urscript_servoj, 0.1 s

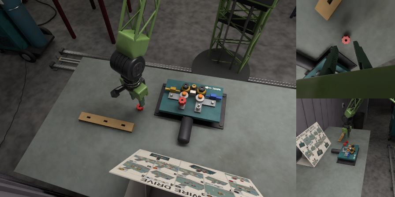R joints -2 57 91 0 32 5, 945 32 922, -1 0 -100, -6 -100 0, 44. Torso joints 816. Base. Camera 1200 422 1648, -34 -42 -84, -67 73 -10
servoj([-0.0358, 0.9985, 1.5884, 0.0044, 0.5610, 0.0893])
rq_move(148)
set_torso([0.816])
set_base([0.000, 0.000, 0.0000])

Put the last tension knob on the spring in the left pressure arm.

servoj([-0.0370, 1.0218, 1.5904, -0.0086, 0.5304, 0.0293])
set_base([0.000, 0.000, 0.0001])
